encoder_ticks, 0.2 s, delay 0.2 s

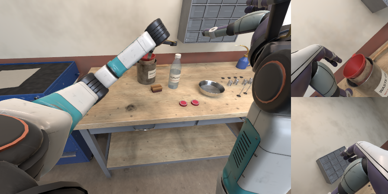R joints 38 -17 -30 132 -11 -71 72, 477 109 426, 53 84 -11, 79 -44 44, 93, tips 15 -10 122, 21 103 119, 4 105 123, -13 105 119, -28 102 98. L joints 57 45 -29 95 0 -95 48, 630 464 245, 23 43 -87, -64 -61 -47, 66, tips 15 -7 122, 24 -88 123, 6 -88 123, -9 -31 78, -18 -32 69. Torso joints 434. Camera 109 55 454, 60 49 -63, 64 -77 0
2479,1853,1703,3546,1927,1240,2865,93,15,-10,122,21,103,119,4,105,123,-13,105,119,-28,102,98,2691,2565,1723,3126,2050,972,2591,66,15,-7,122,24,-88,123,6,-88,123,-9,-31,78,-18,-32,69,434

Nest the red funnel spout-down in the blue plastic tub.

2479,1853,1703,3546,1927,1239,2865,93,15,-10,122,21,103,119,4,105,123,-13,105,119,-28,101,98,2699,2568,1729,3163,2055,930,2580,71,15,-5,122,24,-90,123,6,-90,123,-9,-31,77,-18,-32,70,434
